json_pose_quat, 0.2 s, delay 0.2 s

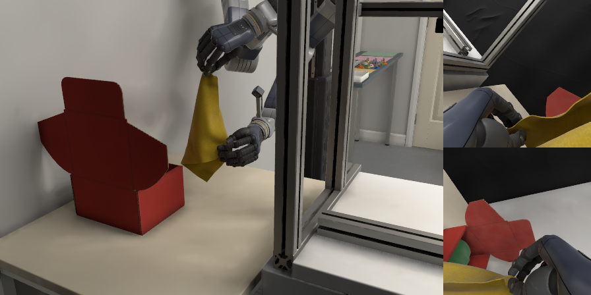R 534 -24 358, 5 -64 -77, 97 -15 18, 0, tips 16 42 123, 21 56 125, 5 56 125, -13 52 122, -28 54 109. L 543 9 163, 80 -57 -16, -58 -81 -1, 0, tips 15 -42 123, 21 -55 125, 4 -57 125, -13 -53 122, -28 -55 109. Base. Camera 1452 559 549, -81 -49 -34, -51 86 -3
{"right": {"position": [0.534, -0.024, 0.358], "rotation": [0.279, 0.735, 0.588, -0.192], "gripper": 0.000, "thumb": [0.016, 0.042, 0.123], "index": [0.021, 0.056, 0.125], "middle": [0.005, 0.056, 0.125], "ring": [-0.013, 0.052, 0.122], "little": [-0.028, 0.054, 0.109]}, "left": {"position": [0.543, 0.009, 0.163], "rotation": [0.195, 0.725, -0.233, 0.618], "gripper": 0.000, "thumb": [0.015, -0.042, 0.123], "index": [0.021, -0.055, 0.125], "middle": [0.004, -0.057, 0.125], "ring": [-0.013, -0.053, 0.122], "little": [-0.028, -0.055, 0.109]}, "base": [0.000, 0.000, 0.000]}

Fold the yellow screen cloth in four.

{"right": {"position": [0.523, -0.031, 0.358], "rotation": [0.265, 0.721, 0.613, -0.184], "thumb": [0.016, 0.049, 0.120], "index": [0.021, 0.051, 0.123], "middle": [0.005, 0.055, 0.124], "ring": [-0.013, 0.053, 0.122], "little": [-0.028, 0.053, 0.109]}, "left": {"position": [0.526, 0.012, 0.165], "rotation": [0.265, 0.697, -0.320, 0.585], "thumb": [0.016, -0.049, 0.121], "index": [0.021, -0.050, 0.124], "middle": [0.004, -0.056, 0.125], "ring": [-0.013, -0.051, 0.122], "little": [-0.028, -0.054, 0.109]}}
